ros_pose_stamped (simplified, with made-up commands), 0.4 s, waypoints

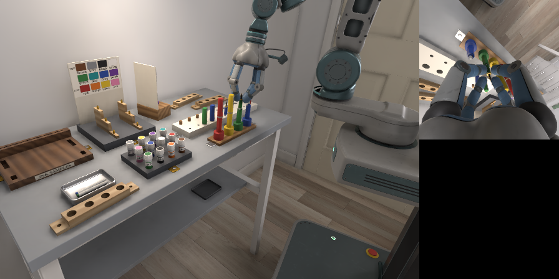R 472 92 124, 6 25 -97, 28 93 26, 20, tips 0 -19 157, 19 0 157, 0 19 157, -19 0 158. Base. Camera 173 850 408, 41 -77 -48, -87 -49 4
pose: {position: {x: 0.4722, y: 0.0918, z: 0.1238}, orientation: {x: 0.142, y: 0.981, z: 0.130, w: 0.012}}
gripper: {position: 0.0196}
thumb: {thumb_x: 0.0000, thumb_y: -0.0191, thumb_z: 0.1571}
index: {index_x: 0.0188, index_y: 0.0000, index_z: 0.1570}
middle: {middle_x: 0.0000, middle_y: 0.0195, middle_z: 0.1572}
ring: {ring_x: -0.0194, ring_y: 0.0000, ring_z: 0.1575}
base: {forward: 0.0000, left: 0.0000, turn_left: 0.000}

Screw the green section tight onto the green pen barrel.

pose: {position: {x: 0.4721, y: 0.0919, z: 0.1235}, orientation: {x: -0.283, y: 0.950, z: 0.113, w: 0.066}}
gripper: {position: 0.0195}
thumb: {thumb_x: 0.0000, thumb_y: -0.0191, thumb_z: 0.1570}
index: {index_x: 0.0186, index_y: 0.0000, index_z: 0.1570}
middle: {middle_x: 0.0000, middle_y: 0.0193, middle_z: 0.1571}
ring: {ring_x: -0.0192, ring_y: 0.0000, ring_z: 0.1576}
